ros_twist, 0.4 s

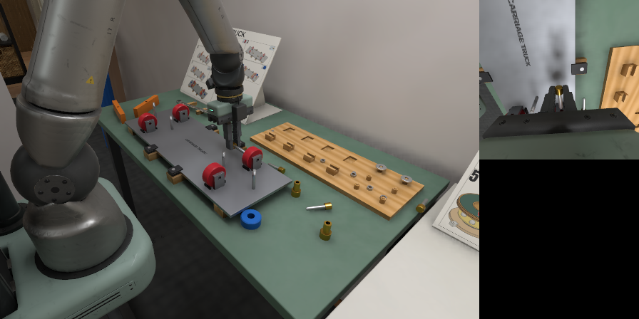R 436 68 34, 0 -10 -99, 100 2 0, 14. Base. Camera 27 -465 423, 53 65 -55, 78 -62 1

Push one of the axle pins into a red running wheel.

twist: {linear: {x: 0.001, y: -0.033, z: -0.001}, angular: {x: 0.00, y: 0.00, z: 0.00}}
gripper: {position: 0.008}
cmd_vel: {linear: {x: 0.000, y: 0.000}, angular: {z: 0.000}}
